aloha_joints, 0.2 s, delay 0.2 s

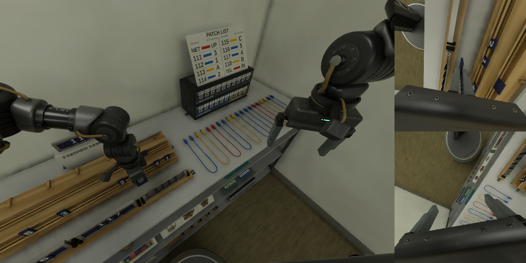R joints 142 43 -112 141 -70 35 -155, 349 -264 405, 0 0 -100, 30 95 0, 110. L joints 93 29 -113 119 -70 -9 119, 429 204 131, 0 0 -100, 86 52 0, 4. Torso joints 891. Camera 130 -5 707, 68 -4 -73, -6 -100 0
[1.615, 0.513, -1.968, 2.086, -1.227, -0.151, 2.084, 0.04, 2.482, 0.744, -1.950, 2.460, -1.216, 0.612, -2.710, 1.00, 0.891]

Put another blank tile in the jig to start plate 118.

[1.575, 0.438, -1.962, 2.155, -1.241, -0.207, 2.226, 0.00, 2.481, 0.742, -1.949, 2.461, -1.215, 0.612, -2.707, 1.00, 0.891]
